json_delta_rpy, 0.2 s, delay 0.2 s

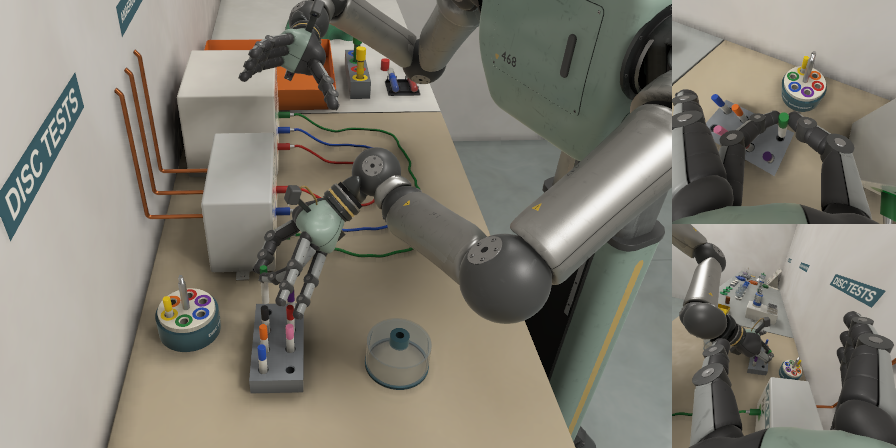R 422 -239 340, 51 86 -7, 79 -44 43, 126, tips 0 -75 145, 23 74 147, 0 74 147, -23 74 147. L 548 -61 121, 83 1 -56, 0 -100 -2, 6, tips 0 12 144, 23 -95 136, 0 -11 146, -23 -95 136. Base. Camera 778 644 790, -35 -70 -62, -90 44 2

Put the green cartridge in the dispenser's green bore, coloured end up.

{"left": {"position": {"x": 13.8, "y": -3.2, "z": 11.8}, "rotation": {"roll": -0.2, "pitch": -0.1, "yaw": -7.1}, "grip": 0.00, "index": {"index_x": 0.0, "index_y": 3.0, "index_z": 1.5}, "ring": {"ring_x": 0.0, "ring_y": 3.0, "ring_z": 1.5}}}
